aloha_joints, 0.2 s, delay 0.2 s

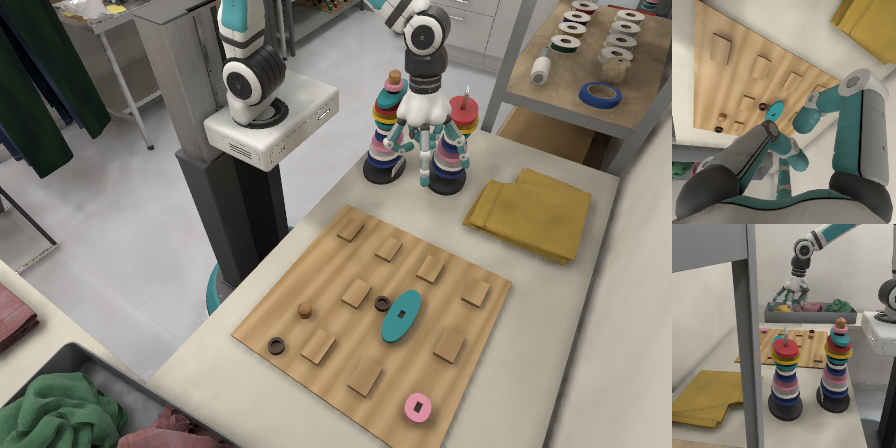R joints -8 -1 123 -8 49 38, 496 31 285, 17 -9 -98, 88 -43 19, 123, tips 0 28 100, 26 -8 108, 53 72 146, -53 73 146, -26 -8 108. Torso joints 690. Base. Camera 719 -626 842, -37 54 -76, 83 56 0
[-0.133, -0.023, 2.146, -0.144, 0.863, 0.668, 0.78, 0.000, 0.028, 0.100, 0.026, -0.008, 0.108, 0.053, 0.072, 0.146, -0.053, 0.073, 0.146, -0.026, -0.008, 0.108, 0.690, 0.000, 0.000, 0.000]

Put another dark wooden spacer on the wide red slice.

[0.120, 0.008, 2.228, -0.038, 0.658, 0.103, 0.78, 0.000, 0.028, 0.100, 0.025, -0.008, 0.109, 0.054, 0.073, 0.147, -0.053, 0.073, 0.146, -0.025, -0.008, 0.109, 0.690, 0.000, 0.000, 0.000]
